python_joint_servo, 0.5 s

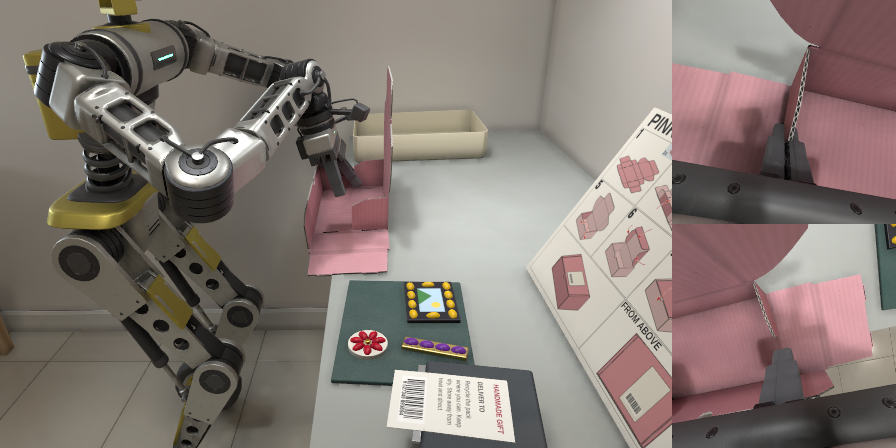R joints 60 33 -61 112 57 -103 66, 443 -121 882, 24 0 -97, 0 -100 0, 0. L joints 61 39 -86 115 31 -79 81, 466 120 803, 55 0 -83, 0 -100 0, 3. Torso joints 366. Base. Camera 511 -977 1230, -8 89 -44, 100 6 -6
right.servo_j([1.042, 0.583, -1.066, 1.962, 0.988, -1.805, 1.146])
right.gripper.move(0.000)
left.servo_j([1.073, 0.679, -1.508, 2.004, 0.535, -1.384, 1.407])
left.gripper.move(0.003)
torso.move(0.366)
base.move(0.000, 0.000, 0.000)

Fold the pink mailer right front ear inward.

right.servo_j([1.102, 0.789, -1.247, 2.151, 1.281, -1.726, 1.285])
left.servo_j([1.068, 0.680, -1.511, 2.003, 0.528, -1.380, 1.410])
left.gripper.move(0.000)
